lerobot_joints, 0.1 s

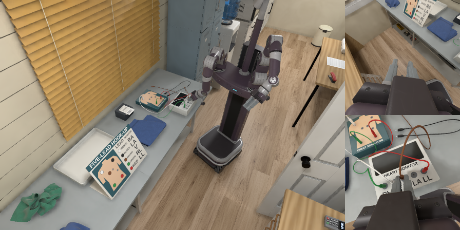R joints -20 52 23 115 90 -39 17, 337 -234 899, 8 -63 -77, -99 -12 -1, 11. L joints 40 -3 9 122 65 41 -121, 430 326 1255, 70 -18 -69, -45 -86 -23, 28. Torso joints 816. Base. Camera 1555 780 2253, -50 -50 -70, -73 68 4
{"right_j1.pos": -20.3, "right_j2.pos": 52.2, "right_j3.pos": 22.7, "right_j4.pos": 115.2, "right_j5.pos": 90.4, "right_j6.pos": -38.6, "right_j7.pos": 16.7, "right_grip.pos": 12, "left_j1.pos": 39.9, "left_j2.pos": -3.2, "left_j3.pos": 9.4, "left_j4.pos": 122.4, "left_j5.pos": 65.2, "left_j6.pos": 40.6, "left_j7.pos": -121.4, "left_grip.pos": 30, "t1.pos": 815.5, "forward.pos": 0.0, "left.pos": 0.0, "turn_left.pos": 0.0}

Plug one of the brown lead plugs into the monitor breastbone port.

{"right_j1.pos": -20.1, "right_j2.pos": 52.3, "right_j3.pos": 22.8, "right_j4.pos": 115.1, "right_j5.pos": 90.1, "right_j6.pos": -38.6, "right_j7.pos": 16.8, "right_grip.pos": 0, "left_j1.pos": 39.9, "left_j2.pos": -3.2, "left_j3.pos": 9.4, "left_j4.pos": 122.4, "left_j5.pos": 65.2, "left_j6.pos": 40.6, "left_j7.pos": -121.4, "left_grip.pos": 30, "t1.pos": 815.6, "forward.pos": 0.0, "left.pos": -0.1, "turn_left.pos": 0.0}
